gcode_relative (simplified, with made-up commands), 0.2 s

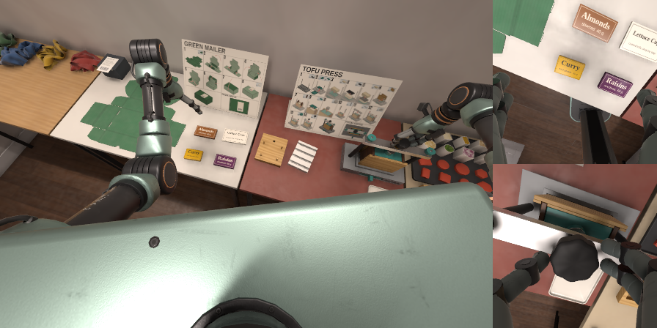R 397 -640 217, 0 0 -100, -3 -100 0, 53, tips 0 -35 145, 12 34 147, -12 35 147. L 589 192 266, 0 0 -100, 0 -100 0, 126, tips 0 75 145, 12 -74 147, -12 -74 147. Base. Camera 112 -9 832, 39 -4 -92, -11 -99 0

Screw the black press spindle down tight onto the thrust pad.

T1 G91 G1 X-0.4 Y-0.2 Z0.6 A0.0 B0.0 C24.0 S53.4
